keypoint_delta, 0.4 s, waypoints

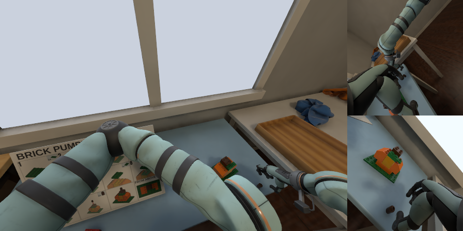R 376 513 192, -1 100 0, -31 -1 95, 25, tips 13 14 90, 13 65 91, 5 37 63. L 190 389 58, 0 100 0, -95 0 -31, 36, tips 13 -6 95, 13 -73 96, 5 -36 62. Base. Head -1 28. Camera 567, 0 64 77, 100 0 0

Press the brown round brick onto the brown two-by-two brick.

R500516500493501503510501498t501500500i501500500m500500500 L499500501496499498505499501t500500500i500500500m500499499 B500500500
